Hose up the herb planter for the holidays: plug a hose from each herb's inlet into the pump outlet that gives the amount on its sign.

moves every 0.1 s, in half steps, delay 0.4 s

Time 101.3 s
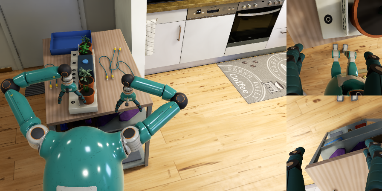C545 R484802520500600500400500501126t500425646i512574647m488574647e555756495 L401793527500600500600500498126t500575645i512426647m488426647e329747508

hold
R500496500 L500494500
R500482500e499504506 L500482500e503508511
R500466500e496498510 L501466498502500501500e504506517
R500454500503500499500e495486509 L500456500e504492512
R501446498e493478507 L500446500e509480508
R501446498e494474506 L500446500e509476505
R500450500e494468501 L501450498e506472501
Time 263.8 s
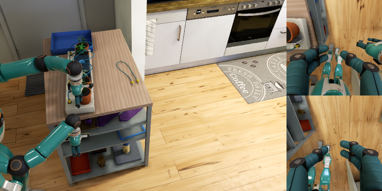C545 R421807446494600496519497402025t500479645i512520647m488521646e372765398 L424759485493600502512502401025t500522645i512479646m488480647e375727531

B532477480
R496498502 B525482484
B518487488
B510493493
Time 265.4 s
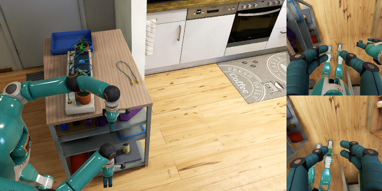C545 R466806410494600496516497401025t500479645i512520647m488521646e416765363 L470759449493600502509502400025t500522645i512479646m488480647e423727496

B568487568
B570487570
B571487571
B572486571
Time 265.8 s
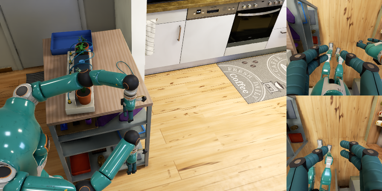C545 R493807429494600495532497405025t500479645i512520647m488521646e452765374 L491759468493600501526502403025t500522645i512479646m488480647e436727506

B571486571
B569487569
B567487567
B565488564
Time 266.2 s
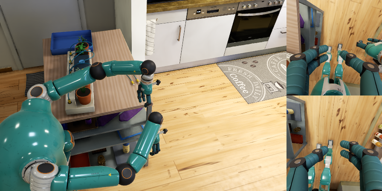C545 R520807457495600494551497414025t500479645i512520647m488521646e491765395 L510759495493600499545502411025t500522645i512479646m488480647e449727522

B561488561
B556489556
B551489551
B545490546
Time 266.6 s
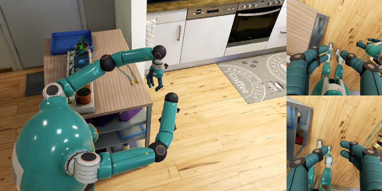C545 R542807491496600493568497426025t500479645i512520647m488521646e526765424 L524759526493600498563502422025t500522645i512479646m488480647e458727539

B539491540
B532493533
B525494525
B518496518
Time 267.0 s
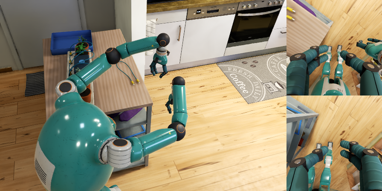C545 R554807522498600493579497439025t500479645i512520647m488521646e550765454 L530759554494600496575502434025t500522645i512479646m488480647e463727555

B511497511
B504498505
B502497507
B504494515
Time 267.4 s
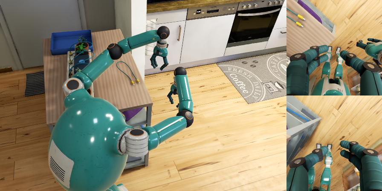C545 R558807542498600492585497447025t500479645i512520647m488521646e561765473 L531759570494600496581502442025t500522645i512479646m488480647e464727565

B507490526
B511486536
B514482545
B516478553
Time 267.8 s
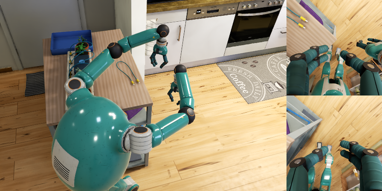C545 R558807546499600493587497450025t500479645i512520647m488521646e564765478 L530759574494600496583502445025t500522645i512479646m488480647e464727567

B518476560
B520474566
B521472572
B523470577
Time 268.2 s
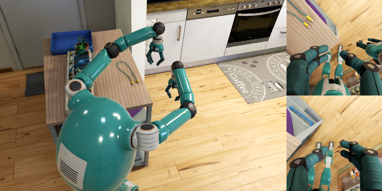C545 R554807557500600492592497460025t500479645i512520647m488521646e568765492 L524759582495600495589502455025t500522645i512479646m488480647e458727567

B524469579
B525468581
B525468582
B525469581
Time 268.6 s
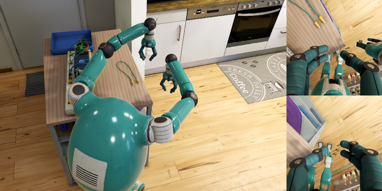C545 R547807573501600492597497477025t500479645i512520647m488521646e572765509 L512759592496600494596502471025t500522645i512479646m488480647e451727566

B524470579
B522471576
B521472571
B519474565
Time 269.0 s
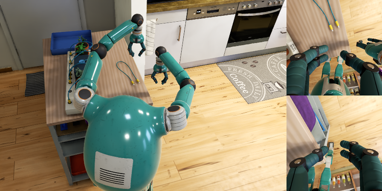C545 R532807593503600493600497501025t500479645i512520647m488521646e572765536 L494759603497600493600502495025t500522645i512479646m488480647e441727563

B518477559
B515480551
B512483543
B510486534
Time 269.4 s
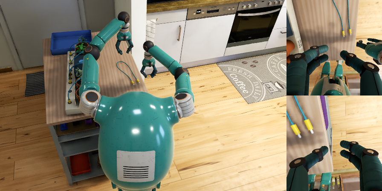C545 R514807608504600494597497523025t500479645i512520647m488521646e565765561 L475759609499600493598502517025t500522645i512479646m488480647e432727558

B507490525
B504494514
hold
hold
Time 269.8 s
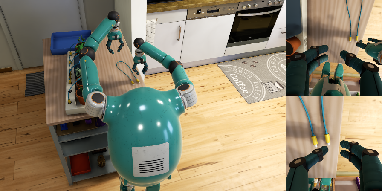C545 R500807615505600494592497538025t500479645i512520647m488521646e558765578 L461759610500600493595502532025t500522645i512479646m488480647e427727553

L501520498 B500500500
L501544498e478510494
L503574499e470512491
L504592498e467516489
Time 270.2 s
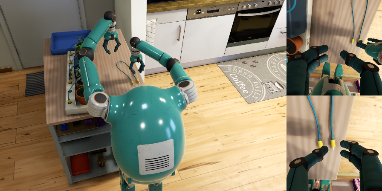C545 R496807617505600495590497543025t500479645i512520647m488521646e555765583 L457759611500600493593502537025t500522645i512479646m488480647e425727552

L503606495e472532497
L503606495
L505604496
L505598496
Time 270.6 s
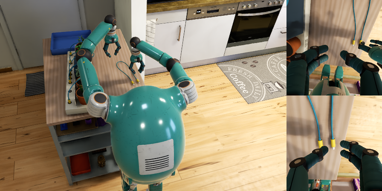C545 R496807617505600495590497543025t500479645i512520647m488521646e555765583 L457768610500600493593503537025t500522645i512479646m488480647e422729551

L504578498
L503554499
L501528498
hold
